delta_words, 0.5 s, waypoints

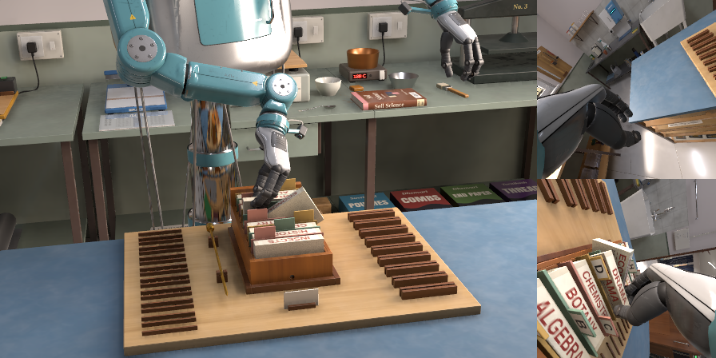R -35 566 1371, -46 88 -15, 31 0 -95, 13, tips 17 32 123, 18 61 126, 4 60 125. L 423 409 1728, 0 100 0, -63 0 78, 29, tips 15 -25 124, 21 -69 125, 4 -69 125. Base. Camera 690, -1 36 93, 100 3 0

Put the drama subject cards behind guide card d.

R up 20 away 1 tipaway 0 open 6t499497500i500504500m500503500 L right 0t500500500i500500500m500500500 B500500500
